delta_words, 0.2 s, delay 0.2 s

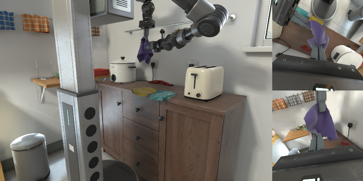R 85 -39 1184, -55 10 83, 83 0 56, 2. L 74 -111 1255, -7 99 -12, -85 0 53, 2. Base. Camera 1080, 0 23 97, 100 1 0

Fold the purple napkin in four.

R right 30 up 40 away 5 tipnear 8 tipright 5 close 2 L right 15 up 10 away 12 ccw 6 open 3 B500500500
